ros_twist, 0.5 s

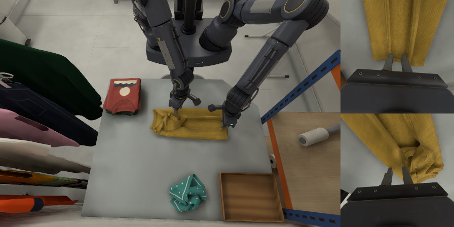R 439 -51 40, 9 -6 -99, 84 -53 11, 27. L 506 171 27, 8 0 -100, -100 6 -8, 22. Base. Camera 829 -65 817, -42 -3 -91, -3 100 -2

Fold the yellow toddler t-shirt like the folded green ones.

right_twist: {linear: {x: -0.021, y: 0.014, z: 0.043}, angular: {x: 0.09, y: 0.15, z: 0.00}}
right_gripper: {position: 0.027}
left_twist: {linear: {x: -0.023, y: 0.001, z: 0.042}, angular: {x: 0.01, y: 0.13, z: 0.01}}
left_gripper: {position: 0.025}
cmd_vel: {linear: {x: 0.000, y: 0.000}, angular: {z: 0.000}}
